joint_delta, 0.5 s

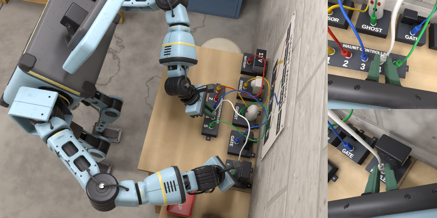R joints 126 42 -98 71 110 -49 -24, 719 -242 68, 45 46 -76, 72 -70 0, 12. L joints 142 2 -115 90 69 -66 97, 609 -36 66, 64 1 -77, 1 -100 0, 12. Torso joints 345. Base. Camera 599 -683 1412, -11 42 -90, 97 23 -2

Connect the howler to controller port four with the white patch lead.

R484499502499495512496488 L485497493497484505509488 B500500500
